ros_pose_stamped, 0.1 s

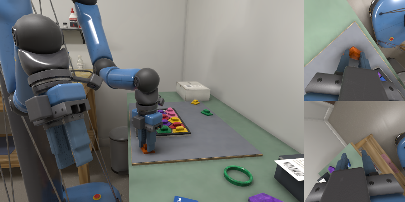R 358 -449 177, 34 -27 -90, -88 26 -41, 39. L 435 -150 33, 0 0 -100, -83 56 0, 28. Base. Camera 532 -714 377, -14 94 -31, 99 15 1
right_pose: {position: {x: 0.3578, y: -0.4492, z: 0.1767}, orientation: {x: -0.569, y: 0.792, z: -0.215, w: 0.058}}
right_gripper: {position: 0.0391}
left_pose: {position: {x: 0.4346, y: -0.1498, z: 0.0333}, orientation: {x: 0.470, y: -0.883, z: -0.002, w: 0.000}}
left_gripper: {position: 0.0277}
base: {forward: 0.0000, left: 0.0000, turn_left: 0.000}

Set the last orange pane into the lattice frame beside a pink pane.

right_pose: {position: {x: 0.3578, y: -0.4490, z: 0.1769}, orientation: {x: -0.569, y: 0.792, z: -0.215, w: 0.058}}
left_pose: {position: {x: 0.4348, y: -0.1489, z: 0.0440}, orientation: {x: 0.470, y: -0.883, z: -0.003, w: 0.001}}
left_gripper: {position: 0.0000}
base: {forward: -0.0001, left: 0.0000, turn_left: -0.001}
